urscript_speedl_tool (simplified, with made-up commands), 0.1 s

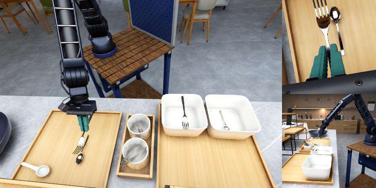R -288 561 324, -5 87 -49, -100 0 9, 7. Camera 674, -6 74 67, 100 8 0

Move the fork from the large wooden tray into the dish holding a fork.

speedl(in_tool([0.040, -0.207, -0.109, 0.04, -0.09, -0.07]), a=5)
rq_move(239)
